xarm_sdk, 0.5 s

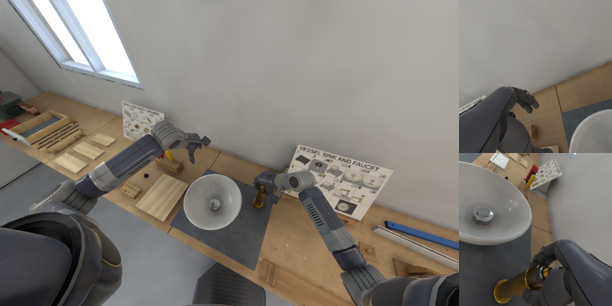R 466 -100 1017, 0 0 -100, 63 77 0, 31, tips 16 24 124, 23 70 125, 5 69 125, -10 42 56, -22 42 51. L 520 211 1174, 0 0 -100, -100 0 0, 69, tips 15 -5 125, 24 -88 126, 6 -88 125, -10 -40 66, -21 -39 60. Base. Camera 111 10 1680, 65 8 -76, 13 -99 0
right.set_servo_cartesian([466.1, -99.8, 1017.4, -180.0, 0.0, 140.6])
right.set_gripper_position(273)
right.move_thumb(15.6, 23.8, 124.2)
right.move_index(23.0, 69.8, 125.0)
right.move_middle(4.5, 69.5, 125.1)
right.move_ring(-9.9, 42.1, 56.3)
right.move_little(-21.7, 41.6, 51.2)
left.set_servo_cartesian([520.0, 211.1, 1174.0, 179.7, 0.0, -89.8])
left.set_gripper_position(608)
left.move_thumb(15.3, -4.7, 124.6)
left.move_index(24.2, -88.3, 125.5)
left.move_middle(6.4, -88.3, 125.1)
left.move_ring(-9.6, -40.5, 66.1)
left.move_little(-21.4, -38.7, 59.9)
base.move(0.0, 0.0, 0.0)

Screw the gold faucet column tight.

right.set_servo_cartesian([467.0, -99.2, 1018.1, -179.9, 0.4, 102.1])
right.set_gripper_position(143)
right.move_thumb(21.4, 69.8, 101.1)
right.move_index(20.3, 44.7, 116.0)
right.move_middle(5.6, 45.8, 114.1)
right.move_ring(-10.0, 42.6, 56.1)
right.move_little(-21.4, 41.5, 51.5)
left.set_servo_cartesian([520.2, 212.1, 1173.8, 179.7, 0.0, -89.8])
left.set_gripper_position(612)
left.move_thumb(15.2, -4.3, 124.7)
left.move_index(24.1, -88.5, 125.5)
left.move_middle(6.4, -88.9, 125.3)
left.move_ring(-9.6, -40.5, 66.2)
left.move_little(-21.2, -38.7, 59.9)
base.move(0.1, 0.0, 0.0)
